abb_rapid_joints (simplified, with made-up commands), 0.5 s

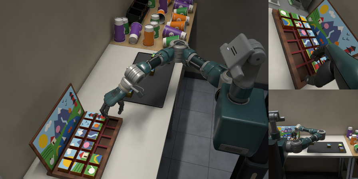R joints 87 43 -84 108 70 -57 28, 561 -21 97, 7 3 -100, 75 66 7, 50, tips 14 14 124, 24 79 125, 6 79 125, -10 40 64, -21 39 59. Torso joints 634. Base. Camera 236 817 1032, 19 -73 -66, -97 -26 0
MoveAbsJ [86.7,43.5,-83.8,108.0,69.9,-57.3,27.5], v10, fine, tool0;
g_MoveTo 49.9;
Set_thumb [14.5,14.2,124.3];
Set_index [24.1,79.1,125.5];
Set_middle [5.9,79.3,125.4];
Set_ring [-9.7,40.3,63.9];
Set_little [-21.4,39.3,59.3];
Set_torso [633.5];
Set_base [0.0,0.0,0.0];

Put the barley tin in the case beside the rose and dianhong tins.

MoveAbsJ [80.2,58.5,-75.5,91.5,109.6,-65.9,-43.1], v400, fine, tool0;
g_MoveTo 50.1;
Set_thumb [14.5,14.1,124.3];
Set_middle [5.8,78.8,125.4];
Set_ring [-9.7,40.3,65.6];
Set_little [-21.0,39.3,59.0];
Set_torso [634.5];
Set_base [0.0,0.1,0.0];
